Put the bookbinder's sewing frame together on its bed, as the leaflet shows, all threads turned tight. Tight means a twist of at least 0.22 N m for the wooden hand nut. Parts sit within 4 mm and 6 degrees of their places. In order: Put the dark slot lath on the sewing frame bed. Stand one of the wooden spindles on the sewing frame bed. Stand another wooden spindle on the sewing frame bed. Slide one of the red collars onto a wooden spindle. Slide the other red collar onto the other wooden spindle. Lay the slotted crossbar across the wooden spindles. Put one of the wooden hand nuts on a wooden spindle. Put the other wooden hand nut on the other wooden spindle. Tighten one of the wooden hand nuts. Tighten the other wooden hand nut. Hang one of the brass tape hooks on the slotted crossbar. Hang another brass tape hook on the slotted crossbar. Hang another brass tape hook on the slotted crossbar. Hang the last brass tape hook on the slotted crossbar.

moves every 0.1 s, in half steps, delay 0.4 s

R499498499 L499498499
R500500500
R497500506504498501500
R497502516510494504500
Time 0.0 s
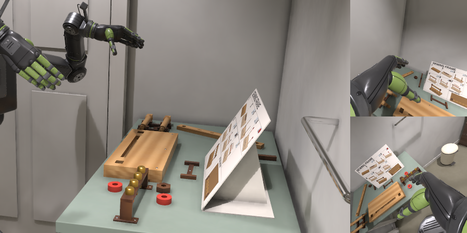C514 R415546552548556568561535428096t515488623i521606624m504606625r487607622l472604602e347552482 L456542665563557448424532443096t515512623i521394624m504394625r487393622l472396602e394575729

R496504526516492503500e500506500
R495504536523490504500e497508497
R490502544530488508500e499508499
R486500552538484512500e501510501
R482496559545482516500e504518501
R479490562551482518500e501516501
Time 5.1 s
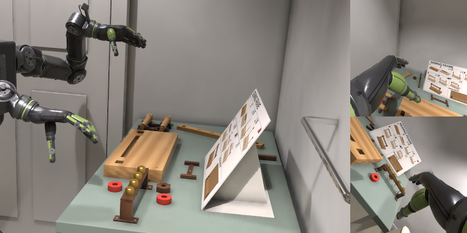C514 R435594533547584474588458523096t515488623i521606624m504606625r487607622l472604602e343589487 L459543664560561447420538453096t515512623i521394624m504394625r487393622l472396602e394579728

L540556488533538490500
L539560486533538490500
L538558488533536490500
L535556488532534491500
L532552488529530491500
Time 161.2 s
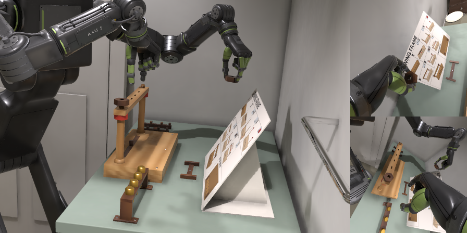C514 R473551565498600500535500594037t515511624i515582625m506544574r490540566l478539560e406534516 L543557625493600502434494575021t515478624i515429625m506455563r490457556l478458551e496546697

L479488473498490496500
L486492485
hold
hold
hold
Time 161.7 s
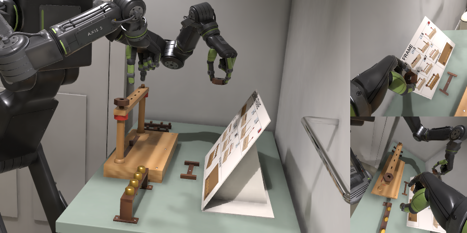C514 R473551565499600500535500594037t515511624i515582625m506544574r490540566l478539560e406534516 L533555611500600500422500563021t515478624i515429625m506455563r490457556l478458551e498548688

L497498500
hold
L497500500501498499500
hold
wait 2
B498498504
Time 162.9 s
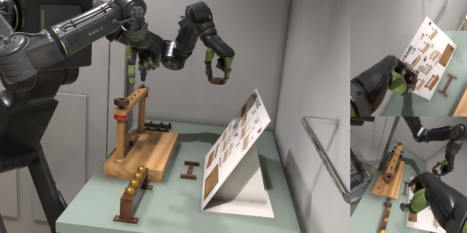C514 R473551566498600500533500594037t515511624i515582625m506544574r490540566l478539560e406534516 L532555612500600501420500559021t515478624i515429625m506455563r490457556l478458551e495548689

B456462568
B455462570
B456462569
B460465564
B465470556
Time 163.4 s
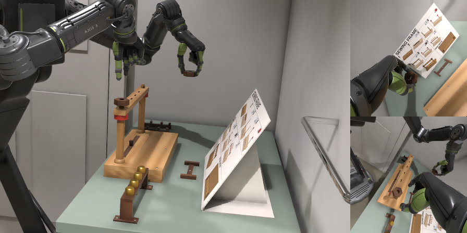C514 R456551583499600500512500599037t515511624i515582625m506544574r490540566l478539560e403534519 L504554640501600501409501541021t515478624i515429625m506455563r490457556l478458551e454548707

B472477543
B480485529
B491493514
hold
R506502503
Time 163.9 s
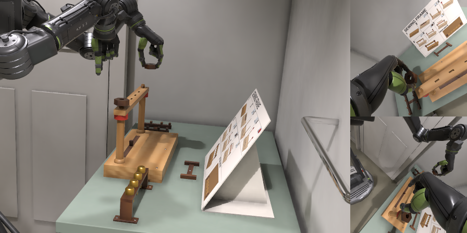C514 R439551596499600500489500599037t515511624i515582625m506544574r490540566l478539560e401534523 L472554662501600501402501520021t515478624i515429625m506455563r490457556l478458551e408548717

hold
hold
hold
hold
hold
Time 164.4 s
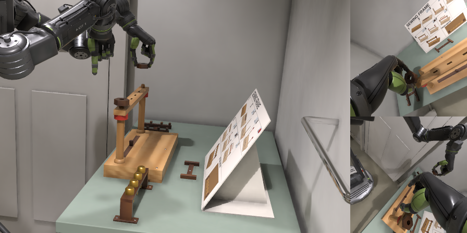C514 R438552597498600499487500599037t515511624i515582625m506544574r490540566l478539560e401534523 L471555665500600501401500517021t515478624i515429625m506455563r490457556l478458551e403548717

hold
hold
L500512500
L499528501
L499538501501498499500
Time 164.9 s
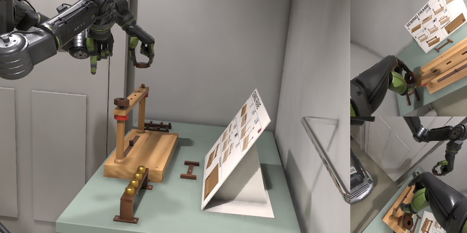C514 R437551597499600500487500599037t515511624i515582625m506544574r490540566l478539560e401534523 L469555665501600501401500517021t515478624i515429625m506455563r490457556l478458551e403548718

L500542500
L499538499
L497526500
L497512500
hold
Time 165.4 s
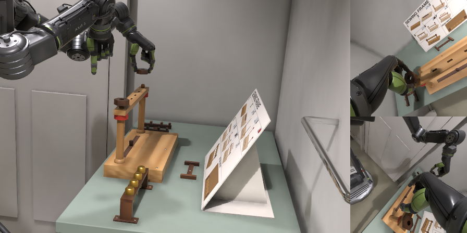C514 R437551597499600500487500599037t515511624i515582625m506544574r490540566l478539560e401534523 L470563665501600501401501517021t515478624i515429625m506455563r490457556l478458551e400552719

hold
hold
hold
hold
L498496496
hold
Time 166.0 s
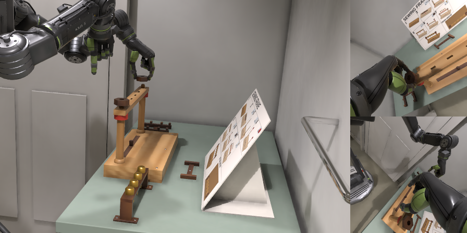C514 R437551597499600500487500599037t515511624i515582625m506544574r490540566l478539560e401534523 L470567665501600501401501516021t515478624i515429625m506455563r490457556l478458551e398553719

L499496499
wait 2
L497498497
L498502496499500501500
L497506495499500504500
L498506496
L497506497
L499506499
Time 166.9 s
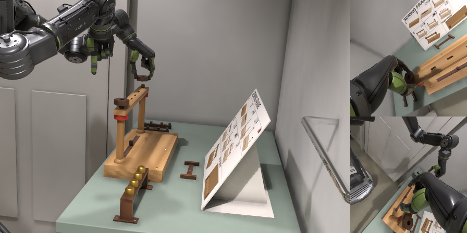C514 R437551597499600500487500599037t515511624i515582625m506544574r490540566l478539560e401534523 L470567665501600501401501516021t515478624i515429625m506455563r490457556l478458551e399553719

L500504500
L501504501
L500504503
L499504501
L497504497
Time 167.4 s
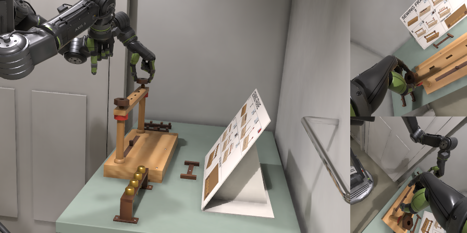C514 R437551597499600500487500599037t515511624i515582625m506544574r490540566l478539560e401534523 L470569665499600501401499516021t515478624i515429625m506455563r490457556l478458551e398554718

L497502497
hold
hold
R515504489
R531508480500502500500
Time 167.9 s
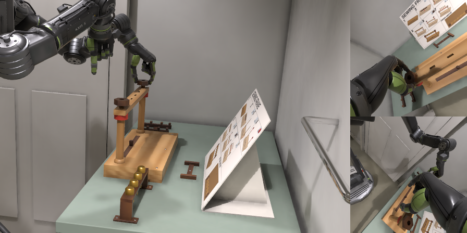C514 R437551597499600500487500599037t515511624i515582625m506544574r490540566l478539560e401534523 L471571665499600501401499516021t515478624i515429625m506455563r490457556l478458551e398555719

R545512473500504500500
R555516469501504499500
R560518465501504499500
R558520466500506500500
R549524469
R537526477500502500500
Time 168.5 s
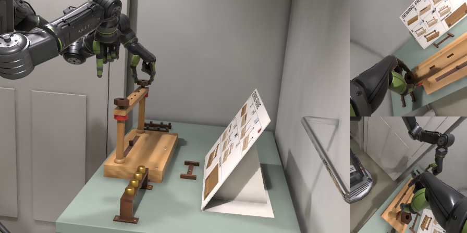C514 R445554593498600500489500599037t515511624i515582625m506544574r490540566l478539560e401534524 L471571665499600501401499516021t515478624i515429625m506455563r490457556l478458551e398555719

R519524488
R505522494
R500514497
hold
hold
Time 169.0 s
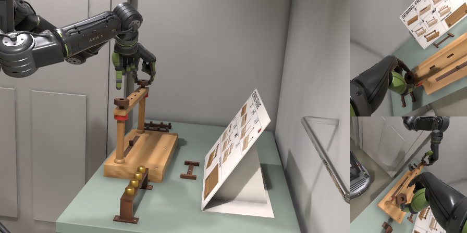C514 R459560586498600500492499600037t515511624i515582625m506544574r490540566l478539560e403534527 L471571665499600501401499516021t515478624i515429625m506455563r490457556l478458551e398555719

hold
R497510500
R496524499500500497500
R497530497
R497526497
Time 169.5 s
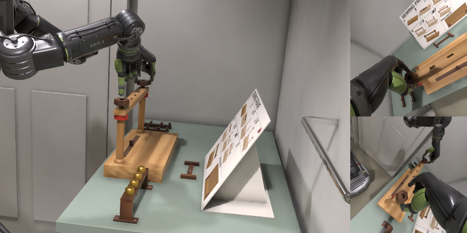C514 R460563585498600500492499600037t515511624i515582625m506544574r490540566l478539560e403535528 L471571665499600501401499516021t515478624i515429625m506455563r490457556l478458551e398555719

R499520499
R499512499
R497506500
hold
hold
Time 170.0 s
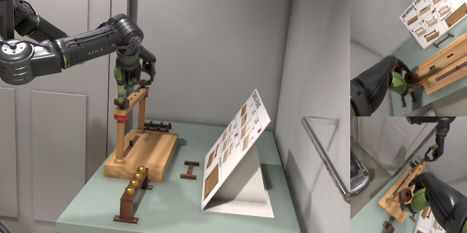C514 R460570585499600500492500600037t515511624i515582625m506544574r490540566l478539560e402538527 L471571665499600501401499516021t515478624i515429625m506455563r490457556l478458551e398555719

Rt500506500i500494500 Lt502484496i502516496
Rt500502500i500498500 Lt502486497i502514497
Rt500507500i501493500m500500499r500500499l501500499 Lt502488498i501512498
Rt500504500m500500501r499500500l501500500 Lt501489498
Ri500495500r500500501 Li501511498
Rt500503500i500495500m500500501r500500501 Lt501490498i501510498
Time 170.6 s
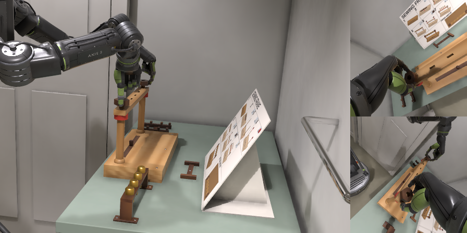C514 R460571585499600500492500600032t515514624i515579625m506544574r490540566l478539560e402539528 L471571665499600501401499516021t516478624i515429625m506455563r490457556l478458551e398555719

Rt500504500 Lt501492499i501508499
Rt500504500 Lt501493499i501507499m500500501l500500501
Rt500504499i500495499m500500499r500500499 Lr500500501
Rt501510498i501489498m500500497r500500497l500500498 Lt501494499i501506499m500500502r500501502l501501501
Rt501516497i502483496 Lm500500502l501501501
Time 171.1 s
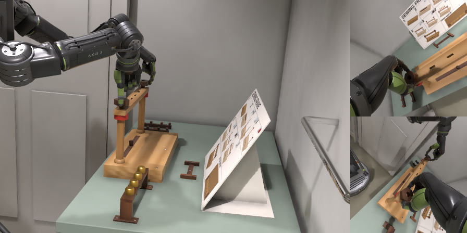C514 R460571585499600500492500600023t515520624i515572626m506543575r490540566l479539559e402539528 L471571665499600501401499516022t516479624i515429626m506455563r490457556l478458551e398555719

Rt501516497m500500497r500500497l501500497 Lr500501502l501501502
R497498497500506500500t501517496i502482495m500500497r500500497 L496500499500504500500t500493499i500507499m500500501
R497498497500544500500i502483496m500500497r500500497l501500498e480508466 L496500499500526500500t501490498i501509498r499500500l500499500
R500498497500586500500t501516497i502484496m500500497r500500497l500500498 L497500500500550500500t500490498i501510498m500500499r500499498l500499499
R497498497500602500500t502515497i502485496m500500497r500500497l500500498 L497500500500566500500i501509498m500500498r500499498l500499498
R496498499500602500500t502514498i501485497m500500497l500500498e468520466 L496500499499576501500t499488498i502512498
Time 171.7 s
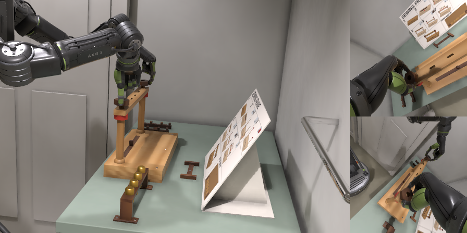C514 R460571585499600500494500600021t515521624i515571625m506544570r490540562l479539556e401539527 L471571665499600501402499518022t516479624i515429626m506455565r490458559l479459553e398554719

R499498499500598500500t502513498i501486497m500500497r500501497l500501498 L497500500497578500500i502513497r500500499
R499498499500600500500i501487497m500500497l500501498 L499500501499580499500t499487497
R499498499500602500500t501510498i501488498m500501498 L499500501499580499500
R499498499500608500500t501507498i501491498m500501498r499501499l500501499 L497500500499584501500t499488498m500499499
R499498499500608500500t501506499i501493499m500501500r499502500 L497500497499586501500
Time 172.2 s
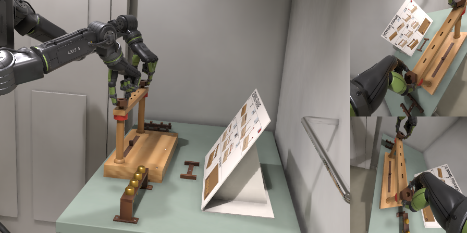C514 R460571585499600500573501568021t515521624i515571625m506544565r490540558l479540553e393544516 L470571665499600501429499571021t517478624i515429625m506455563r490457557l478458551e397551722

R499498499499608501500t501504499i501494499m500500501l500500501 L497500497500588500500t498487498i502516497
R499498499499602501500t501508499i501491499m500500502r500501501 L497502497499582499500
R497498500499590501500t501512498i501488498m500500501e537484570 L496502496499572499500t499486497i503515497
R496500502499582501500t501514498i501487497m500500499r500500499l500501499e541440547 L496502496500566500500t499489498i502511498e542458462
R496500502499574501500t502511498i501489497e543400533 L496502496500562500500t499491498i502509498e539446471
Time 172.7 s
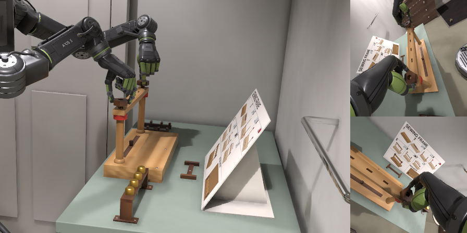C514 R460571585499600501597501476023t515520624i515571625m506545564r490542557l478541552e399547528 L470571666499600501501499600022t516478624i514429625m506454563r490457556l478458551e408547713

R499498499499568501500t502508499i501493499e536396532 L497500497500554500500t499494499i501506499e534452468
R498498496500544500500t501503500i501497500m500500501l500499500e520438526 L497500497500534500500t500497500i501502500
Rt500499500i500501500r500500501l500499501 Lt500501500i500499500
R496498499501502501500t500497500i500503500 Lt500502500i500497500
Rt500495500i500505500 Lt500504500i500495500
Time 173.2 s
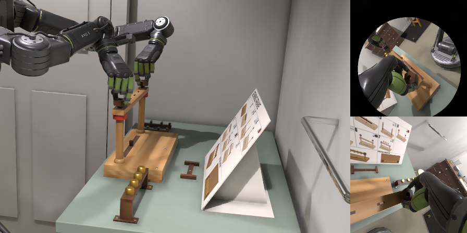C514 R460571585499600500554500416022t515520624i515571625m506545563r490542557l478542551e409530541 L470571666499600500557500582023t515480624i515429625m506454563r490457556l478458551e418536704

Rt500490500i500512500m500499504r500500503l501500502 Lt500510500i500490500m500501505r500501504l500500502
Rt500494500i499509500m500500506r500500504 Lt500508500m500502507l501502505
Ri500504500m500500506r500499503l501498503 Lt500504500m500502507r500503504l500501503
Rm500500505r500500502l501498503 Lm500500506r500501505l500502505
Rm500499504r500500502l500500502 Lm500500504r500501505
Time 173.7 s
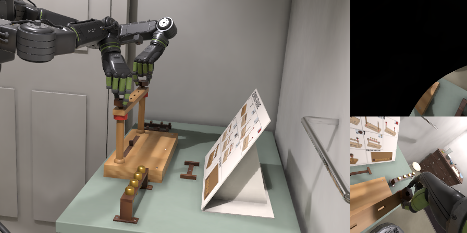C514 R460571585499600500547501412032t514514625i515578626m506544566r490542558l478541553e409527542 L470571665499600500562500579031t515485625i515422626m506455564r490458557l478458552e419535703

Rr500500502l500500502 Lm500500503r500499503l501501503
Rm500500501r500500502 Lr500500502
Rr500500502l500500502 Ll501500501
Ll500500501
Rr500499501l501500502
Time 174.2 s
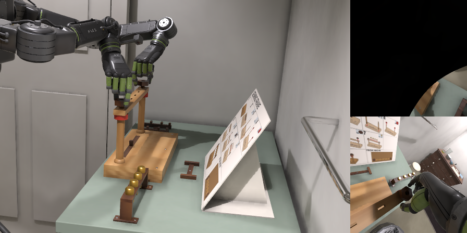C514 R460571585499600500548501412036t515511625i515582626m506543574r490542563l478539557e409527542 L470571665499600500562500579037t515489624i515418626m506457574r490460565l479461559e419535703

R499496499500496500500r500499501 L497498497500498500500
R499496499500472500500e497482479 L499496499500474500500e490494523
R500498497501444499500r500499501 L499496499503446500500
R500496497501422499500 L497496500503422500500e454512566
R499496499501406499500 L497496500500408500500
R499496499501398499500e464488420 L499494501499402499500
R499498499501400499500 L499496501500402497500
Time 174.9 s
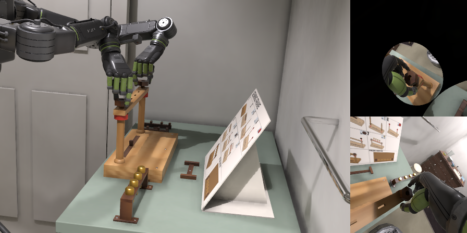C514 R460571585499600500560501420037t515511625i515582626m506544574r490541566l479539560e408525536 L471571666499600501550500587037t515489624i515418626m506457574r490460566l479461560e416535708

R497498497501402499500 L497496500501402499500
R497498497501402499500 L499496499500404500500
R498496496501408499500e472496462 L497498497499412499500
R500496497503414500500 L497498497499418499500
R500496497503418500500 L499496499500420500500
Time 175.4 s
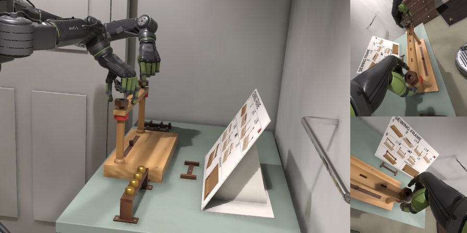C514 R460572586499600500600501497037t515511625i515582626m506544574r490540566l479539560e399523516 L471571666499600502466498594037t515489624i515418626m506457574r490460566l479461560e400537726

R497500497503420500500 L499500499500420500500
R497498497501420499500 L497500497500420500500
R497500497500414500500 L497498497500418500500
R497498497500410500500 L497496497501412501500e544514456
R496498499501404499500 L497498497501406501500
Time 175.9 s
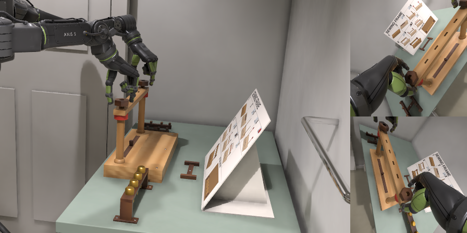C514 R460571585499600500570501572037t515511625i515582626m506544574r490540566l479539560e394524511 L471571666499600501408499540037t515489624i515418626m506457574r490460566l479461560e396537729

R497498497501400499500 L499498499501404501500
R499500499500410500500 L496498499501412501500e551514431
R497498500500424500500e539478588 L494500497503426503500e546486445
R494496500500450500500 L496498499503452503500e534468468
R496496499499478499500 L496494499501478501500
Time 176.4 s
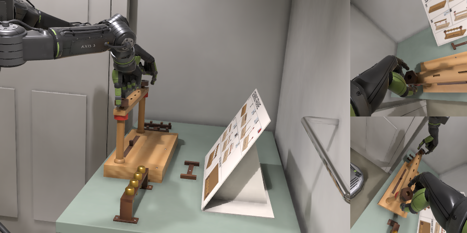C514 R460571585499600500502500600037t515511625i515582626m506544574r490540566l479539560e401528520 L471571666499600500405499468037t515489624i515418626m506457574r490460566l479461560e405540721

hold
hold
L499498499
hold
hold
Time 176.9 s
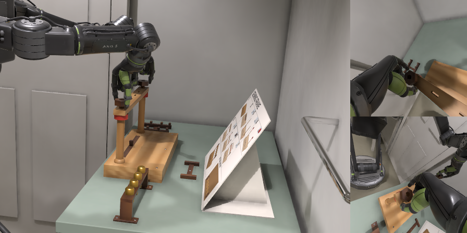C514 R460571585499600501447499585037t515511625i515582626m506544574r490540566l479539560e408525537 L470571666499600500437500423037t515489624i515418626m506457574r490460566l479461560e414538710

R496498499 L499500499
hold
hold
Lt500499500i500501500
Rt501512500i500489500 Lt500488500i500512500
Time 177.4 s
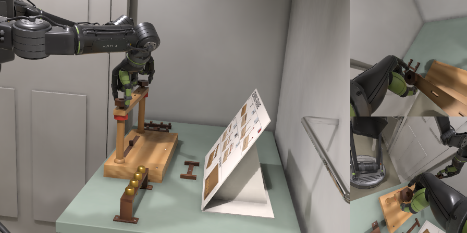C514 R460571585499600500447499585037t515511625i515582626m506544574r490540566l479539560e408525537 L471571666499600500436500423037t515489624i515418626m506457574r490460566l479461560e414538710

hold
Rt500502499i500498499 Lt500497500i500502500
Rt500508498i500493498m500500499r500500498l500500499 Lt500493498i500507498m500500498r500500498l500500498
Rt500514497i501486497m500500497r500500497l500500497 Lt501485497i502515497m500500497r500500497l501500497
Rt501518497i502483497m500500497r500500497 Lt501483496i502517496m500500497r500500497
Rt501516497m500500497r500500497l501500497 Lt501484497m500500497r500500497l501499497
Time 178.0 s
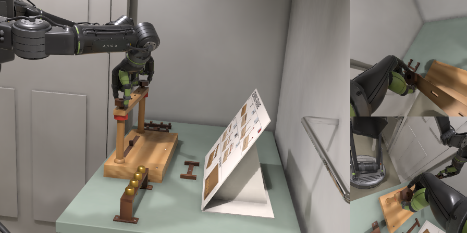C514 R460571585499600500447499585023t515520625i515573626m506544574r490540566l479539560e408525537 L471572666499600500436500423023t515480625i515427626m506457574r490460566l479461560e414538710

Rt501517496i502484496m500500497r500500497 Lt501484496i502517496m500500497r500500497
R497498497500518500500m500500497r500500497l501501498 L499496499501518499500m500500497r500500497l500500498e495480517
R499498499500548500500m500500497r500500497l500500498 L499496499499546499500m500500497r500500497l500500498e481468542
R497498497500574500500m500500497l500500498e469506424 L497496497499572499500
R497498497500592500500m500500497r500501497l500500498 L497496497499590499500m500500497r500499498l500499498
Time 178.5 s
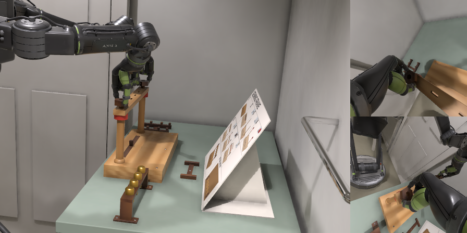C514 R460571585499600500447499585020t515522624i516572625m506544570r490540562l479539556e408525537 L471572666499600500436500423020t516478624i516428625m506457570r490460562l479460556e414538710

R496498499500596500500 L497496497500594500500
R497498500501592499500t503516496m500501497l500501498 L499496499499590499500
R499496499501588499500e470472452 L499496499499586499500m500499498r499499499l500499499
R499496499501582499500r499501499l500501499 L499496499499582499500
R499498499500578500500e489478485 L499496499499578499500
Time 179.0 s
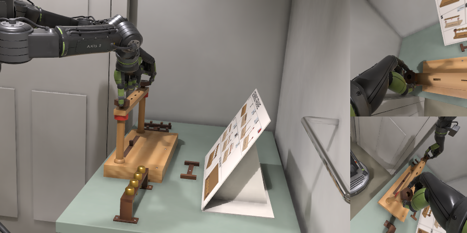C514 R460572585498600500513501599020t514522624i516571625m506544565r490541558l479540553e399526518 L471572666498600501402499479020t516478624i516428625m506457565r491459558l479459552e404532724

R499496499500580500500 L500496500499576499500r500499499
R500498500500582500500r500502499l500501499 L500496500499578499500
R500498500500584500500 L497496500497580500500
R497496500500588500500 L497496497497584500500
R499498499500592500500 L497496497499588499500
